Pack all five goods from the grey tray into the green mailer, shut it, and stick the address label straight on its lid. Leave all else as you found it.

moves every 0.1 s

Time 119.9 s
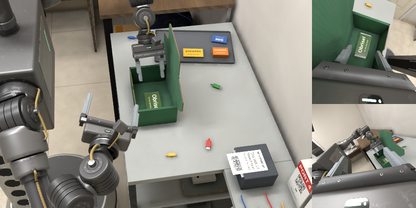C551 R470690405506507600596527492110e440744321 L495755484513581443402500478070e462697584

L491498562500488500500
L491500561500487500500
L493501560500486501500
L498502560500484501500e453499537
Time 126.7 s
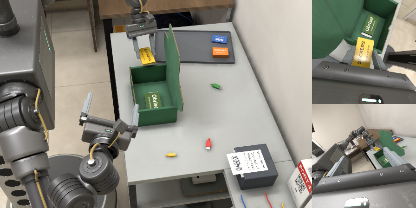C551 R470690405506507600596527492110e441744321 L490754509517582445405500470049e447696599

L511501438499508500500e546499455
L512501438499507500500e543498452
L511501441499507500500e537496452
L509502446500506500500e532501454
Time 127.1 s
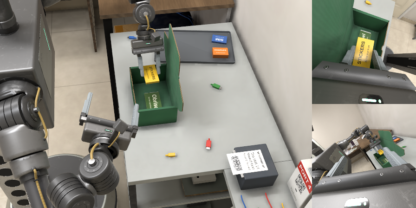C551 R470690405506507600596527492110e440744321 L494754485511582443402499480049e463696582

L507500460500505499500e522501465
L505498474500503499500e514500477
L502500489e506500490
Le502500497
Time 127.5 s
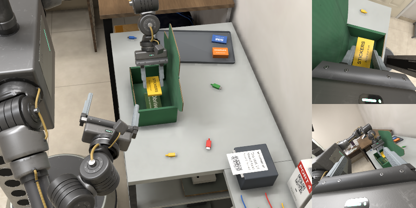C551 R470690405506507600596527492110e440744321 L496754474508582443401500485049e470695571

L500501500
hold
hold
L500506500
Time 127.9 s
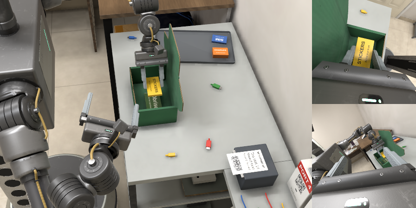C551 R470690405506507600596527492110e440744321 L496754473509582443401500485049e470696571

L500515500
L500530500
L501540500499500500500
L501541500
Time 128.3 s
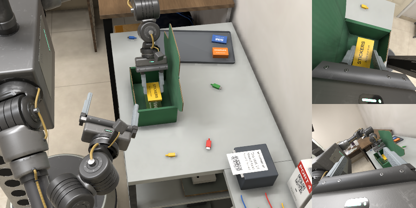C551 R470690405506507600596527492110e440744321 L496764473508582443401500485049e470702571

L500535501500500500514
L499524500
L499516500
L499509500
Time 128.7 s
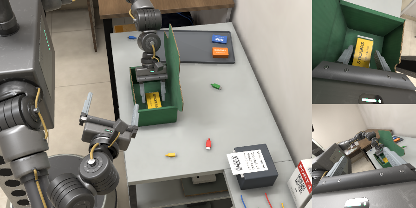C551 R470690405506507600596527492110e440744321 L496775473508582443401500485063e470710570

hold
hold
hold
L500493501
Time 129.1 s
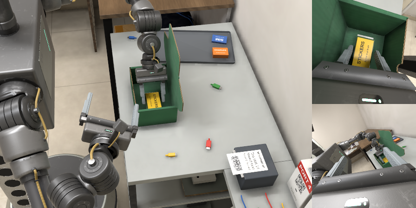C551 R470690405506507600596527492110e440744321 L496775473508582443401500485063e470711570

L500485502
L500471504
L498460508
L497455519500498500500
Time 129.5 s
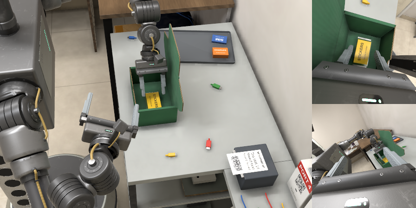C551 R470690405506507600596527492110e440744321 L496764475509582443401500485063e469705572

L495458532500495500500e483469531
L493472546499492500500e472478542
L492485555499490500500e465490546
L490497560499490500500e459501548
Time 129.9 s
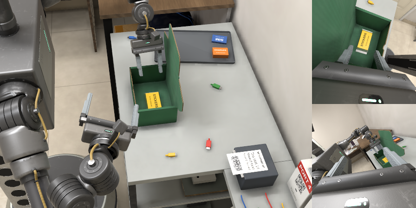C551 R470690405506507600596527492110e440745321 L494754493515581443403500474063e460696586

L492499561500489500500
L493501561500489500500
L497501560500488500500
L504503560500487500500
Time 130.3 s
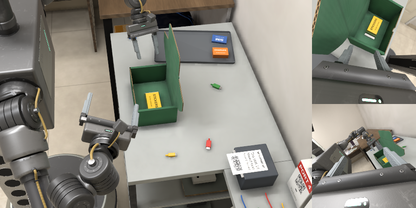C551 R470690405506507600596527492110e440744321 L491754515524581446408500460063e443697603

L513504559500485500500
L524505557500483500500
L533506552499482500500
L543507545499481499500e493503505
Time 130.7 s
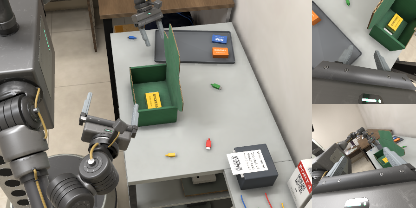C551 R470690405506507600596527492110e440744321 L499756534534580451418500443063e431699610

L549509539500481499500e505502497
L553508532500481499500e515502492
L556509528500481500500
L558509526500481499500
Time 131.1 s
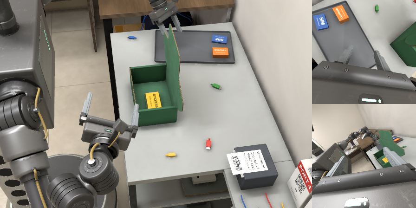C551 R470690405506507600596527492110e440744321 L521760549546580461436499423063e434701608

L558509524500482499500
L558509524500482499500
L558509524500482499500
L558509525500482499500
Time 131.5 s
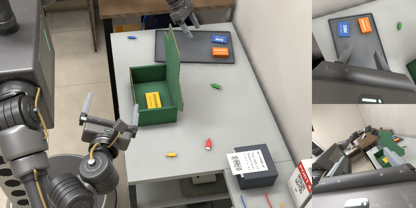C551 R470690405506507600596527492110e440744321 L539763558553579471453499412063e445703600

L557508524500482499500
L554508522500483499500
L548508520501484499500
L537506515501488499500
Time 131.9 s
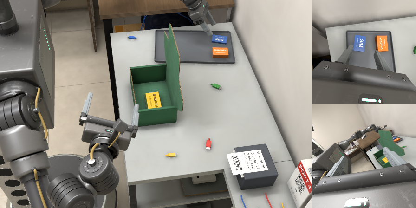C551 R470690405506507600596527492110e440744321 L561766568559579484475499403063e458704588

L524503509500492499500
L512501503500496499500
hold
hold
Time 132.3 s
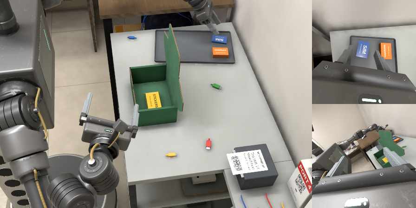C551 R470690405506507600596527492110e440744321 L566767570560579488480500402063e463705582

hold
hold
L503504499
L506509499
L510517498
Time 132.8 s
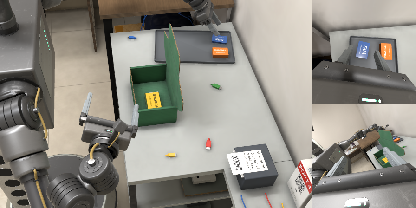C551 R470690405506507600596527492110e440744321 L567768569561579488480500402063e463706581

L512522497501499500500
L510524497
L507522497500499500487
L503518499500500500500
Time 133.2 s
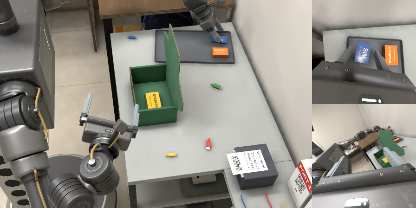C551 R470690405506507600596527492110e440744321 L570776568560579489481500402063e467710574

L501514500
L500508500
hold
hold
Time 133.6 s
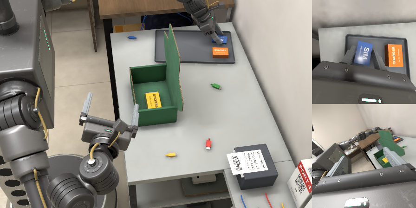C551 R470690405506507600596527492110e440744321 L571781568560579488481500402050e468712572

L500500500500500500492
hold
hold
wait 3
L499493501500500500497
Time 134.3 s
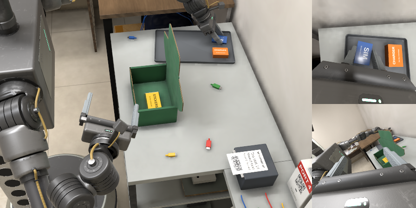C551 R470690405506507600596527492110e440744321 L571781568560579488481500402044e468712572

L499485500
L497469500500501500500
L491459497500503500500
L475459491500508500500
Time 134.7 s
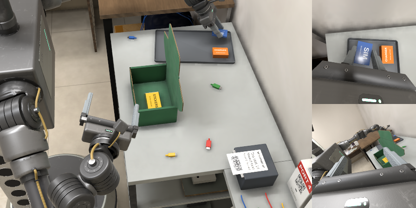C551 R470690405506507600596527492110e440744321 L569769568560579487479500402044e466707576

L457468485500513500500
L444480482500518500500
L439487480499520500500
L438492479499521501500e461494539
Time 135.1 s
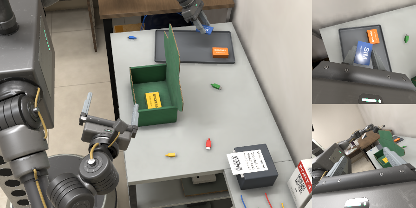C551 R470690405506507600596527492110e440744321 L549761561557578475458501409044e453703594

L438493477499520501500
L438493477500521501500
L438492478500521500500
L437493478499521501500
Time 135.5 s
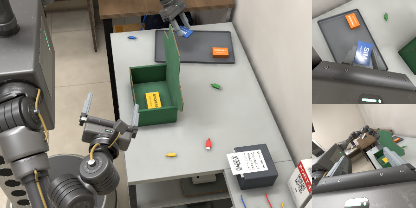C551 R470690405506507600596527492110e441744321 L529759553549579463438501421044e439701605

L437493478499520501500
L439493474499521501500
L441493470500521501500e479496512
L446494463500521501500e488493507
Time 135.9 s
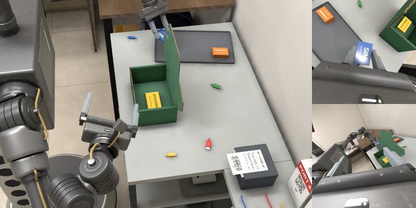C551 R470690405506507600596527492110e441744321 L503755543536579450419501442044e428700612

L451494456500521501500
L462496447499520500500
L473496442499517501500
L485498438499514501500
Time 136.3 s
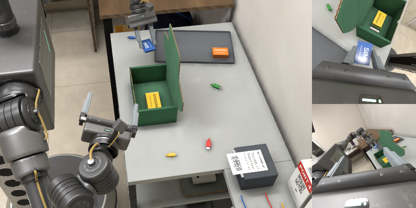C551 R470690405506507600596527492110e441744321 L490754523523579443407500463044e431698610

L494499436500512501500
L503500436500510500500
L509500437500508500500
L511501438499507500500e547499457
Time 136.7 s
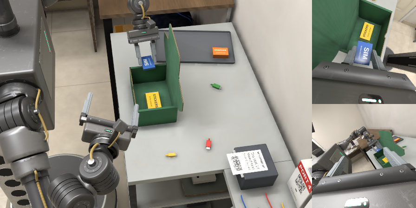C551 R470690405506507600596527492110e441744321 L491754499516579441403500475044e449698597

L512501439499507500500e544499454
L511501443500506500500e539498454
L510501447500506500500e534500456
L507500460
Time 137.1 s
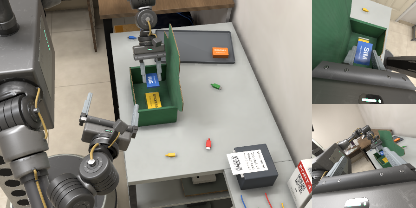C551 R470690405506507600596527492110e440744321 L495754478510579439401500483044e465698580

L505499474500503499500
L502500488
hold
L500500500499500500500
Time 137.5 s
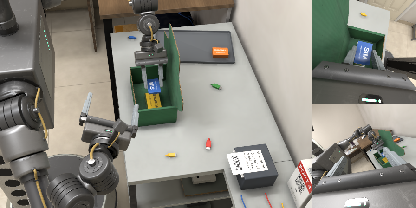C551 R470690405506507600596527492110e440744321 L496754473510579440401501485044e469698573

hold
hold
L500506500
L499513501
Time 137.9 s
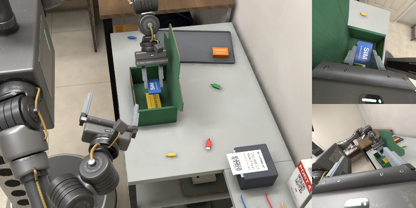C551 R470690405506507600596527492110e440744321 L497755473510579439401500485044e468698573

L499527501
L500536501
L500538500
L500531500500500500514
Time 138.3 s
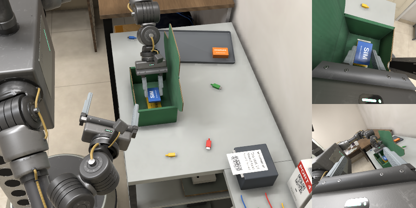C551 R470690405506507600596527492110e440744321 L497768473509579439401500485044e468707573

L499523500
L499516500
L500507500
hold
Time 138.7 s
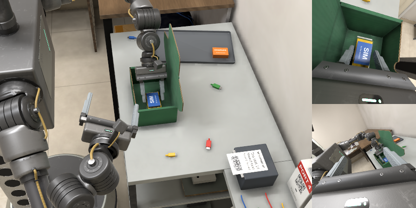C551 R470690405506507600596527492110e440744321 L496773473509579439401500485058e468712573

hold
hold
L500494501
L500486503
L499472505
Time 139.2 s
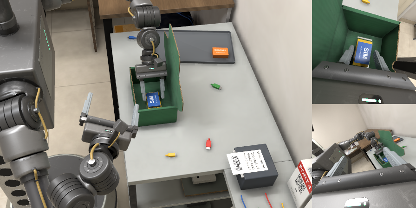C551 R470690405506507600596527492110e440744321 L496770474509579439401500485058e468710573

L498461510
L496457522500498500500
L494462535500496500500e480473531
L490477548500494500500e470481540
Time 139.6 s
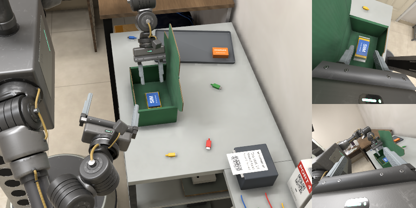C551 R470690405506507600596527492110e440744321 L495756483512579439402500481058e464701580

L489489556500493500500
L488498559500493501500
L489499559500493501500
L490501558500492501500
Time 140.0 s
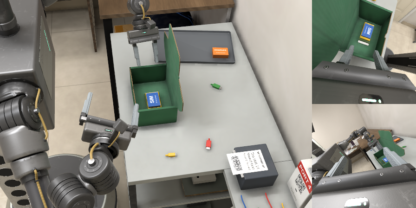C551 R470690405506507600596527492110e441744321 L490754505517579441404500472058e449698597

L493501559500491500500
L499502559500488500500
L507503559500485500505e457499526
L518505553501483500500
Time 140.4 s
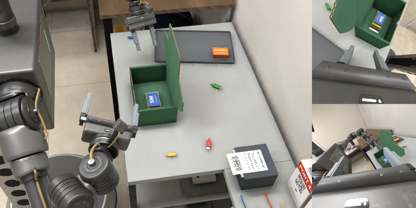C551 R470690405506507600596527492110e440744321 L490755525525578443409500459058e431700610

L528506544501481500500
L537508532501480501500
L543507522500479500500
L548508514500479500500
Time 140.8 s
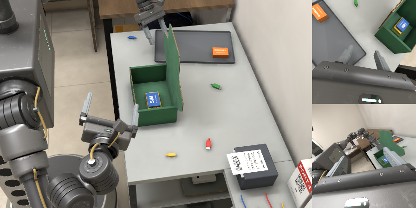C551 R470690405506507600596527492110e440744322 L505758539540579453424499435063e429700611

L550508510500479500500
L552507506501479500500
L552507504501479500500
L552508503501479500500e534500477
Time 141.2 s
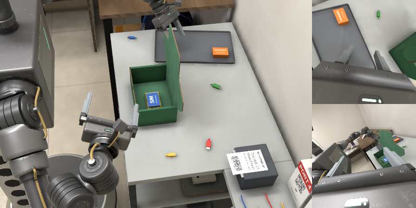C551 R470690405506507600596527492110e440744322 L521760542549579464442499419063e439702605

L552508504500479499500
L553508504500479499500
L552506504500479500500
L551508504501479500500
